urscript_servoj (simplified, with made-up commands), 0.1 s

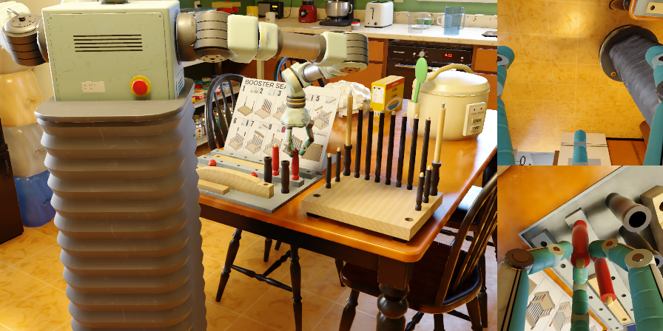R joints 62 73 -89 105 -128 80 107, 388 -439 124, 0 0 -100, 9 100 0, 22, tips 0 -18 147, 17 10 147, -16 9 147. L joints 114 43 -97 91 -114 122 -83, 511 253 464, 0 0 -100, 0 -100 0, 142, tips 0 82 147, 71 -41 147, -71 -41 147. Torso joints 471. Base. Camera -1241 -329 712, 93 2 -36, 2 -100 -2
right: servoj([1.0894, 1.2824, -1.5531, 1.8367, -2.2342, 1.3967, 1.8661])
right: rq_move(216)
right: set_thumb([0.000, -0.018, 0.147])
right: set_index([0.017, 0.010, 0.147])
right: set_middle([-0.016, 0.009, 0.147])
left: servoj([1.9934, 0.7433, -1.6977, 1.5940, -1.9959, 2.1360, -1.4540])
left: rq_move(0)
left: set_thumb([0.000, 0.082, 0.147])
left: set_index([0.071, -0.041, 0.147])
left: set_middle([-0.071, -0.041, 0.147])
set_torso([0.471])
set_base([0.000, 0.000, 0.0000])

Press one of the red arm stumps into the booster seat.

right: servoj([1.0801, 1.2791, -1.5544, 1.8327, -2.2370, 1.3839, 1.8733])
right: rq_move(223)
right: set_thumb([0.000, -0.016, 0.146])
right: set_index([0.014, 0.008, 0.145])
right: set_middle([-0.013, 0.008, 0.145])
set_base([0.000, 0.000, 0.0003])
